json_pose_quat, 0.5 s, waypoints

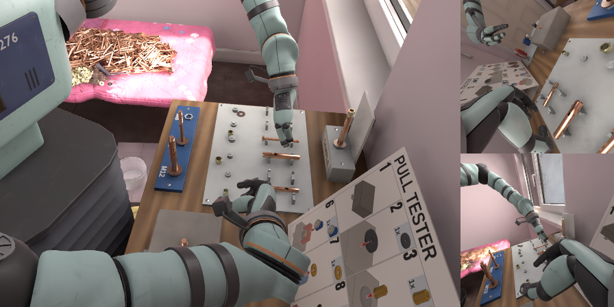R 437 95 176, -78 27 -57, 33 95 0, 21, tips 13 16 104, 13 62 106, 5 37 62. L 454 362 82, 28 11 -95, -35 94 0, 16, tips 13 -18 90, 14 -58 91, 6 -37 62. Base. Camera 576 -256 668, -27 64 -72, 90 43 4
{"right": {"position": [0.437, 0.095, 0.176], "rotation": [0.458, -0.147, -0.874, -0.075], "gripper": 0.021, "thumb": [0.013, 0.016, 0.104], "index": [0.013, 0.062, 0.106], "middle": [0.005, 0.037, 0.062]}, "left": {"position": [0.454, 0.362, 0.082], "rotation": [0.152, -0.176, 0.972, 0.029], "gripper": 0.016, "thumb": [0.013, -0.018, 0.090], "index": [0.014, -0.058, 0.091], "middle": [0.006, -0.037, 0.062]}, "base": [0.000, 0.000, 0.000]}

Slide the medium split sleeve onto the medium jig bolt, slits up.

{"right": {"thumb": [0.013, 0.017, 0.104], "index": [0.013, 0.062, 0.105], "middle": [0.005, 0.037, 0.063]}, "left": {"position": [0.453, 0.361, 0.046], "rotation": [0.153, -0.176, 0.972, 0.029], "gripper": 0.015, "thumb": [0.013, -0.020, 0.090], "index": [0.014, -0.059, 0.091], "middle": [0.005, -0.037, 0.063]}}
